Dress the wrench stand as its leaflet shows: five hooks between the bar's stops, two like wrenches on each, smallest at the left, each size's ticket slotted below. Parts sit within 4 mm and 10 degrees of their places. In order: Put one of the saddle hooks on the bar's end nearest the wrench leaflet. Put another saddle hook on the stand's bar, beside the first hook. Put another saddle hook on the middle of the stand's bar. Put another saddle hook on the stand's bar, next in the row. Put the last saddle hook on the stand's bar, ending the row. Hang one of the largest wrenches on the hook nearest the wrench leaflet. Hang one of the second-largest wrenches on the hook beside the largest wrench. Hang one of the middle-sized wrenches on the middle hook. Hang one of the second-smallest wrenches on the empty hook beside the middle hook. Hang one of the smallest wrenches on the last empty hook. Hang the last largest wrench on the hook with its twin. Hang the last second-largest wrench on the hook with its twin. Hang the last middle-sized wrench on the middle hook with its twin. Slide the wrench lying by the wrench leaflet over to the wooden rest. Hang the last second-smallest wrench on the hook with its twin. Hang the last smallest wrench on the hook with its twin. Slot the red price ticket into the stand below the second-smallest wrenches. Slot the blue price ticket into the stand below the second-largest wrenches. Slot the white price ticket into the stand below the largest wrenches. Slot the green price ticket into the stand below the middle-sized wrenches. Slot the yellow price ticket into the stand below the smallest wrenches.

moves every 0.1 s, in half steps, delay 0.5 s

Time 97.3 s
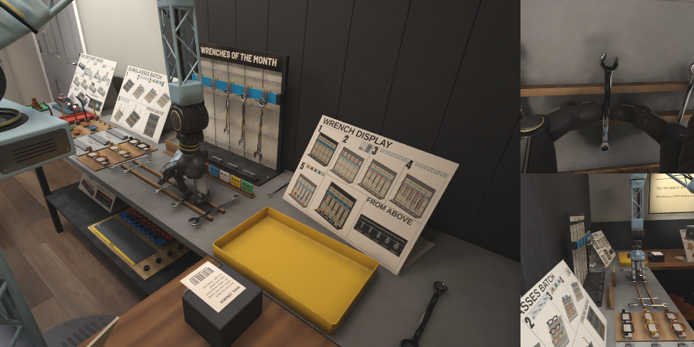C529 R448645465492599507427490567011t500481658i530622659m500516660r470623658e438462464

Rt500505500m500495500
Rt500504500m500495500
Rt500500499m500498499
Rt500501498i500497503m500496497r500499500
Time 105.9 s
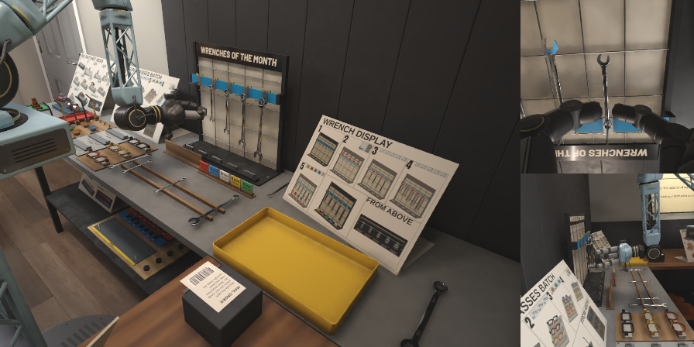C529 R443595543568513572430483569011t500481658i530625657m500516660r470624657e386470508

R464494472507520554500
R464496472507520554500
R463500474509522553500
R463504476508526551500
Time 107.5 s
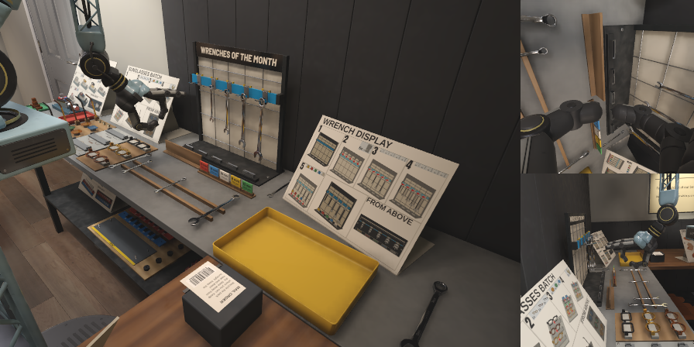C529 R411604524550581532564441549011t500481658i530625657m500516660r470624657e387437474

R473536493501554526500
R475536493501552526500
R475536491501552528500
R475536491501554528500
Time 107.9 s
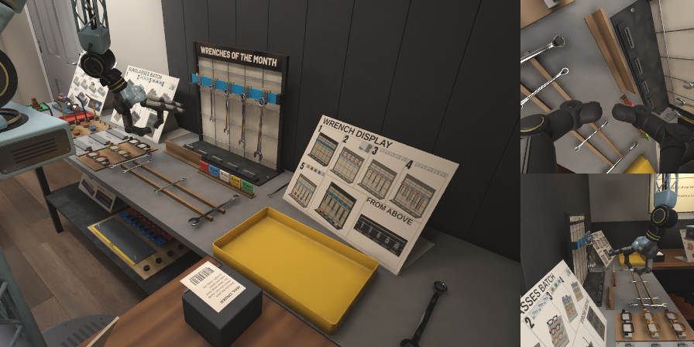C529 R405612522543589515588455517011t500481658i530625657m500516660r470624657e389441479

R475536491501554526500
R477534493501548524500
R481530494503542522500
R489518495502526514500
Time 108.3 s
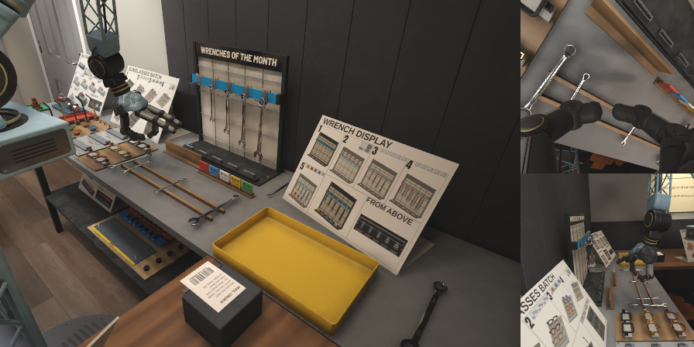C529 R398620521529596502594472479011t500481658i530625657m500516660r470624657e396446482

R496506499501510506500
hold
hold
R502500498
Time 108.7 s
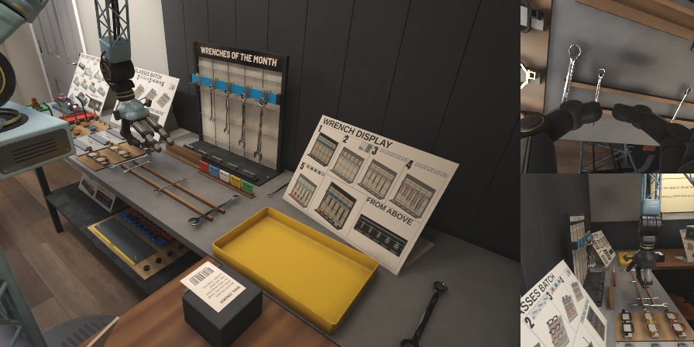C529 R392627519511599496583489445011t500481658i530625657m500516660r470624657e406452483

hold
hold
R502500498
hold
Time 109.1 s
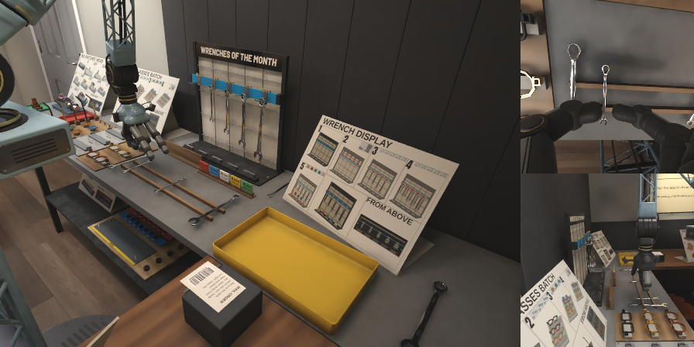C529 R391628519506600496578493438011t500481658i530625657m500516660r470624657e408452483

R500500498
hold
hold
R493524491498500498500t500501500m500499500
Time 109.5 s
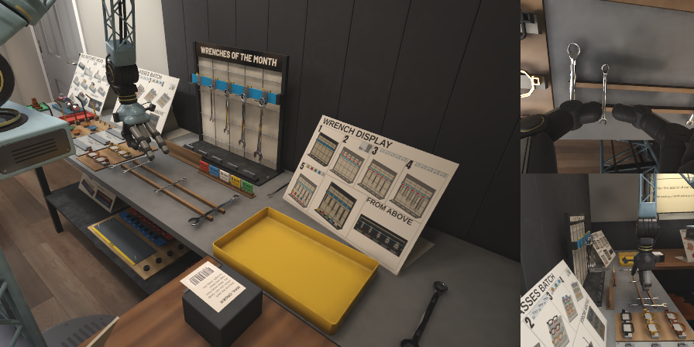C529 R392629518506600496579493439011t500481658i530625657m500516660r470624657e408452483

R485550480
R481562480498500496500
R486556486498500496500
R493546491
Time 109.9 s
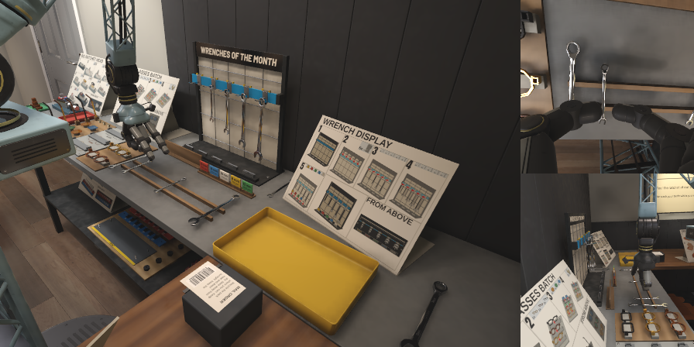C529 R391629518506600496579493439011t500481658i530625657m500516660r470624657e408452483

R500536496
R502520500
hold
hold
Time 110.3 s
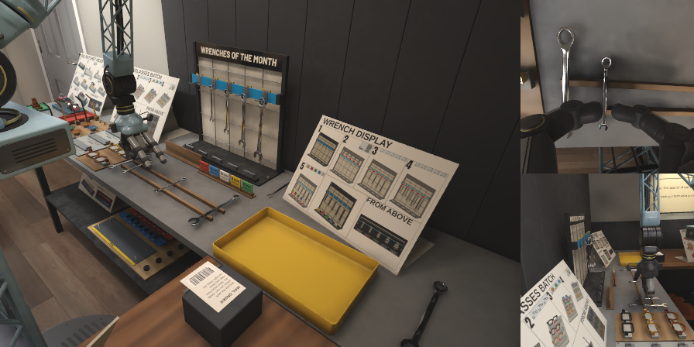C529 R388640515508600494578490439010t500482658i530625657m500515660r470624657e401460494

hold
hold
hold
hold
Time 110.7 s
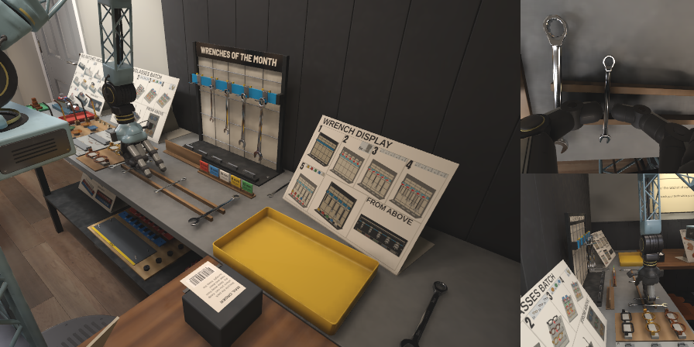C529 R388645514508599493578490439010t500482658i530625657m500515660r470624657e399463499

R498498502
hold
R500500500
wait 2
Rt500503500m500496500
